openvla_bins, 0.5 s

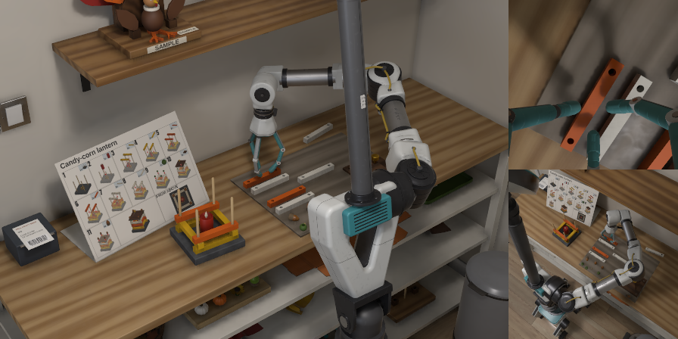R 28 0 2513, 0 82 57, 59 45 -66, 34, tips 0 -23 199, 20 12 200, -20 12 200. Base. Camera 1482, 0 -82 -57

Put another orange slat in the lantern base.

128 146 140 128 128 128 50 128 128 128 128 128 128 128 128 128 128 128 128
